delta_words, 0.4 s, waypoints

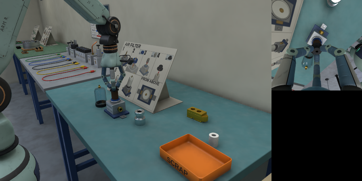R -113 309 895, -1 100 0, -82 0 -57, 20, tips 0 -18 145, 16 10 146, -15 9 145. Base. Camera 439, -2 35 94, 100 6 0

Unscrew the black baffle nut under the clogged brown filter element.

R cw 19 open 8t500495500i504502500m497502500 B500500500
